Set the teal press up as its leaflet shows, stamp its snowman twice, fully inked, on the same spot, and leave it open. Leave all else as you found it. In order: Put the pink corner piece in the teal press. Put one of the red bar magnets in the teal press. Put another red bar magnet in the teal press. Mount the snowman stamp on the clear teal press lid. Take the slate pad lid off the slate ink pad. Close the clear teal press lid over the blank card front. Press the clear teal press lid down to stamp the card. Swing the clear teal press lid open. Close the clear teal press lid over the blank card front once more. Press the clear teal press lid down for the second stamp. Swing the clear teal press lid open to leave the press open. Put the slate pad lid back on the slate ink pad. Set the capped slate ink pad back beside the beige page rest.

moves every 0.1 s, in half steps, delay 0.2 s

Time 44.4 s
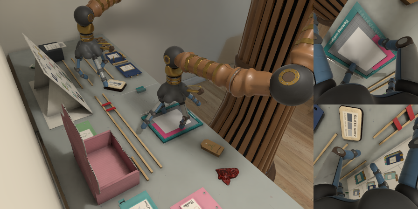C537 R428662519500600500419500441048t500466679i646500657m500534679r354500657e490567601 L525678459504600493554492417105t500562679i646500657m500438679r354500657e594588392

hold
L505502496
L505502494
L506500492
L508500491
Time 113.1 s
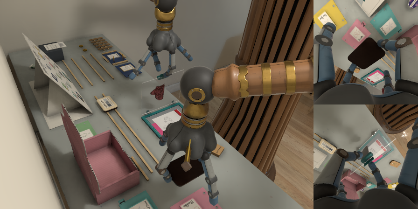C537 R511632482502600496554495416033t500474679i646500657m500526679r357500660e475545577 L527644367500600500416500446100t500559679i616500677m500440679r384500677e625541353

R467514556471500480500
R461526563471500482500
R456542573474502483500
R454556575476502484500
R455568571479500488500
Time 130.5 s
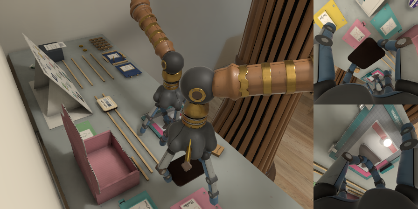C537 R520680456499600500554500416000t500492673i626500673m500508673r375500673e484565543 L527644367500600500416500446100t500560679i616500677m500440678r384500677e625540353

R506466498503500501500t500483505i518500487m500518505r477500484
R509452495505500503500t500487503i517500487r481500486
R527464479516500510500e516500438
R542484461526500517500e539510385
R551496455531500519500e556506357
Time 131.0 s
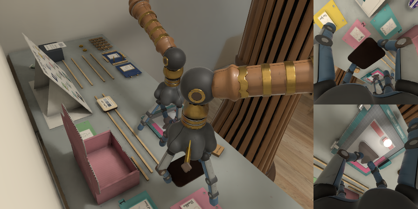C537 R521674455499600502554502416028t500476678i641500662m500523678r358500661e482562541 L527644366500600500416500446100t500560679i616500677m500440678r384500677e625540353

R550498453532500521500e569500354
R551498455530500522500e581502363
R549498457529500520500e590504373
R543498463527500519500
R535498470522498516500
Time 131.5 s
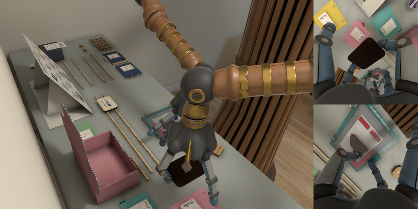C537 R531672445484595526551531420033t500473678i646500658m500526679r354500657e498563507 L527644366500600500416500446100t500560679i616500677m500440678r384500677e625540353

R524506482514498510500
R508522500506500505500
R495532512
R492530515
R492520515
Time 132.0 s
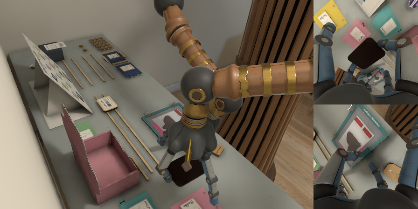C537 R540673438471585545546553429033t500473678i646500658m500526679r354500657e516566488 L527644367500600500416500446100t500560679i616500677m500440678r384500677e625540353

R492510515
R492504515
R494502514
R495494512e494492500
R499480509
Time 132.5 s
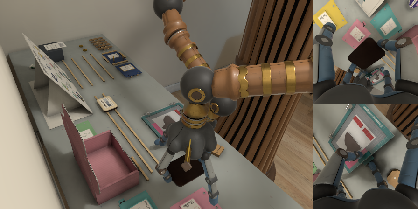C537 R537679441471585545546553429033t500473678i646500658m500526679r354500657e515568491 L527644367500600500416500446100t500560679i616500677m500440678r384500677e625540353

R498464507
R496448508
R492434513500500500500m501495498
R490424520497500497500e455462523
R482418531492500494500m500493498e438456543
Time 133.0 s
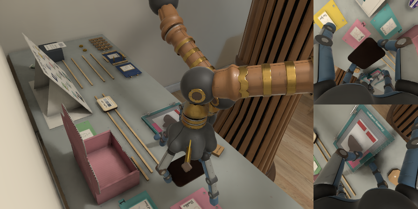C537 R537673442471585544546553428037t500473678i646500658m500530680r354500657e510564493 L527644367500600500416500446100t500560679i616500677m500440678r384500677e625540353

R474414544486500490500e422456571
R469418554481502487500m500493498e416458593
R464426559481502487500e423462602
R463434562483500486500e435482615
R458440568483500485500m500498499e443492633
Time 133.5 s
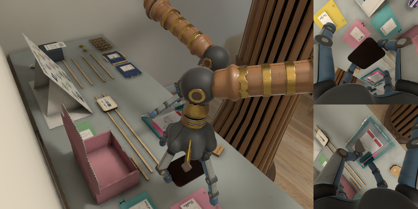C537 R531650451477592533549540423033t500473678i646500658m500526679r354500657e491553510 L527644367500600500416500446100t500560679i616500677m500440678r384500677e625540353

R453446576481502485500m500499500e449484646
R452458580481502485500m501500500e460482651
R454468580481500485500m500501500e473486653
R456478573479500486500e488492655
R461490563476500484500m500502500e504500652
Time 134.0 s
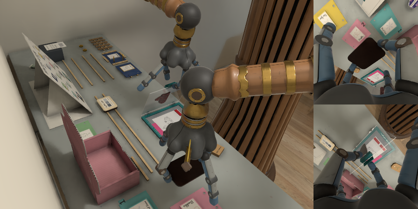C537 R520635469490598514553518417031t500473678i646500658m500524678r354500657e476547548 L527644367500600500416500446100t500560679i616500677m500440678r384500677e625540353

R466498557474500483500
R466502557471500482500
R466506557471500480500
R466512557471500480500
R466518559471502480500
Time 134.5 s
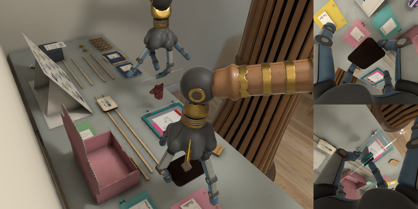C537 R510633485505599490554489417033t500473678i646500658m500526678r354500657e478548591 L527644367500600500416500446100t500560679i616500677m500440678r384500677e625540353

R460534567473502481500
R454550575476500484500
R454564573479500488500e573528578
R458574566482500489500e563534554
R467580554487500492500e549540529
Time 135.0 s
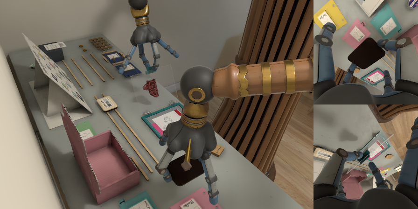C537 R499640501522591466550459423034t500473679i646500658m500526678r354500657e498555627 L527644367500600500416500446100t500560679i616500677m500440678r384500677e625540353

R475582546492500494500e537542511
R481582533e524540497
R487578525t500500501e513536488
R492568515501502502500e506528486
R497556509t500501500
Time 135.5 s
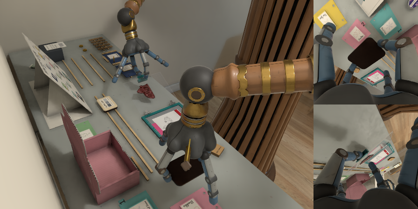C537 R490662515529584455546447429034t500473679i646500658m500526678r354500657e512565635 L527644367500600500416500446100t500560679i616500677m500440678r384500677e625540353

R498544507
R498532507
R498520507
R498510507
R498504507t500502499
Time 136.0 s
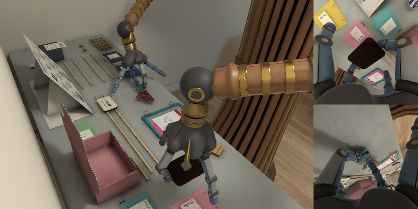C537 R488677518529585455546447429034t500473679i646500658m500526678r354500657e514572632 L527644367500600500416500446100t500560679i616500677m500440678r384500677e625540353

R498500507
R498498507t500499500
R496496508
R500496506
Rt500499501 Lt500478494m499530491
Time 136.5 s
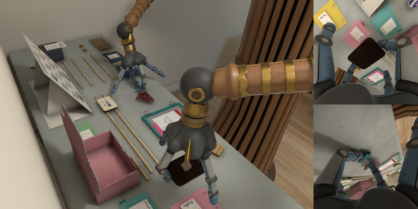C537 R487679520528585455546447429032t500475678i646500658m500526678r354500657e515573632 L527644367500600500416500446100t500560679i616500677m500440678r384500677e625540353

hold
hold
R497478503 L498494521514490498500
R491458505502506499500t500497500m500503501 L495488544527480493500
R479454494510524497500t500492500m500509501 L491486559537474490500
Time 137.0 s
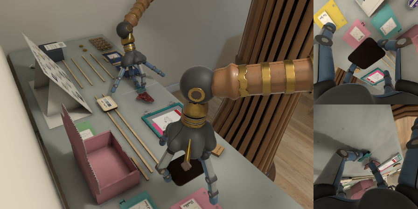C537 R487678521528585455546447429033t500473679i646500658m500526678r354500657e515572633 L527644367500600500416500446100t500559679i616500677m499440678r384500677e625540353

R469462474516540497500t500487499m500514500e469476489 L490484568543470491500
R463478461520548496500t500484500m500517500 L489484573547466489500
R461490456520552496500t500484500m500517500 L489484573549466489500e493550519
R460496454520552496500 L491486572549466489500e498554521
R460498454522552495500 L491486572549466489500m501531491e508560525
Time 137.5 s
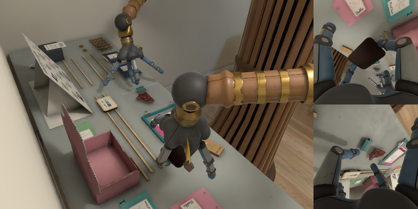C537 R479669517519589459523455414059t500460679i646500658m500539679r354500657e510567632 L524640385504594535433528431100t500559679i616500677m499440678r384500677e623550356

R458498454522554497500 L492486574549466491500e513564527
R458498454520554498500 L492486576548466491500e518568530
R460496454520552498500 L494486575547466489500e523572535
R458498454522552497500 L494486575549466489500e527576540
R458498454522554497500 L492486576549466491500e531580547
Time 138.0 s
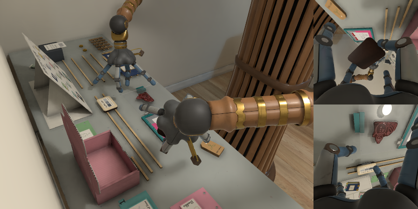C537 R468669505506595470480472406081t500450679i646500658m500550679r354500657e500570617 L521636404496572570458562434099t500560679i616500677m500440678r384500677e627566362

R458498454520554498500 L493488578549466491500e538582553
R458498454520552498500 L494488580547466489500
R459498456520550498500 L496486579547466489500
R468500464516540499500 L496486579548468491500e551584581
R480502475512528498500 L495488577546468492500e548576586
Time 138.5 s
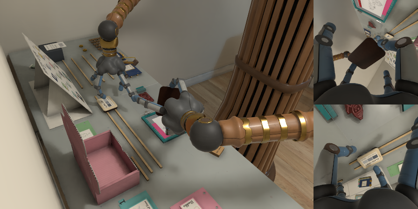C537 R455669492500600490431493428081t500449679i646500658m500550679r354500657e491573594 L517631428472532591487592463099t500560679i616500677m500440678r384500677e639587375

R491500490506514500500 L495490564537474492500e539560576
R497498499 L498490547528482495500
L500494525514490498500
L500498508
R502500499500500500500
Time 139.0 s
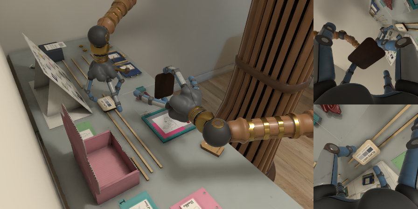C537 R449670487500600500416500446081t500449679i646500658m500550679r354500657e487573580 L514627446450501587499600498099t500560679i616500677m500440678r384500677e651605396

hold
hold
hold
hold
hold
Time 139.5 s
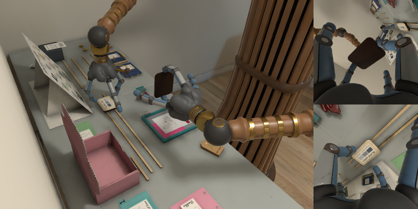C537 R449670486500600500416500446081t500449679i646500658m500550679r354500657e487573580 L514627446449500586500600500099t500560679i616500677m500440678r384500677e652606397

hold
R501498502
hold
R501498502
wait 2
R503514501
R503530501
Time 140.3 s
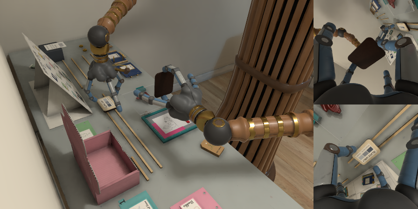C537 R449670487500600500416500446081t500449679i646500658m500550679r354500657e487573580 L514627446449500586500600500099t500560679i616500677m500440678r384500677e652606397

R502536499
R500532500
R503524501e502506487
R503516501
R501508502
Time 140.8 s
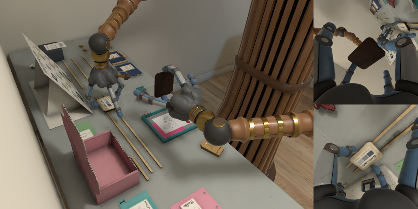C537 R449678486501600500416501446081t500449679i646500658m500550679r354500657e489576578 L514627446449500586500600500099t500560679i616500677m500440678r384500677e652606397

R503504501
hold
R501500502t500503500m500497500
Rt500509500m500491500
R503498501t500502499m500497499
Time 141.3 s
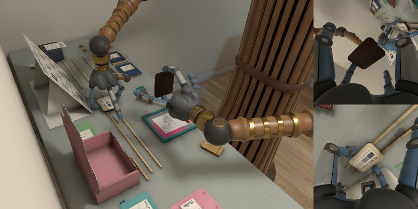C537 R449680486500600500416500446081t500450679i646500658m500550679r354500657e489576577 L514627446449500586500600500099t500560679i616500677m500440678r384500677e652606397

Rt500505498i498500502m500492498r502500502
Rt500504500i500500499m500496500r501500500
Rt500503501
Rt500499500i501500499m500499500
Rt500502498i501500499m500494497r499500499
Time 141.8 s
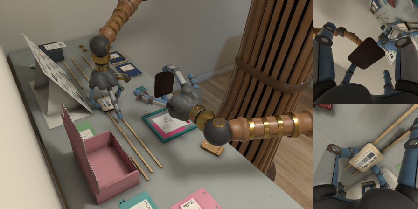C537 R449680487500600500416500446067t500457679i644500660m500543679r357500660e489577577 L514627446449500586500600500099t500560679i616500677m500440678r384500677e652606397

Rt500506497i497500502m500490496r502500501
Ri493500506r505500504
Rt500508498i493500505m500491497r506500505
Ri495500503r504500503
Ri496500503r503500502
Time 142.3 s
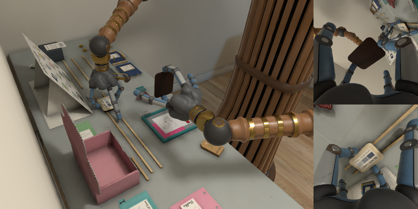C537 R449680487500600500416500446066t500456678i635500667m500541678r366500668e489577577 L514627446449500586500600500099t500560679i616500677m500440678r384500677e652606397

Ri492500505m500490497
hold
R501494502i497500502r502500501
R503476501i497500501r503500502
R506454500496500499500
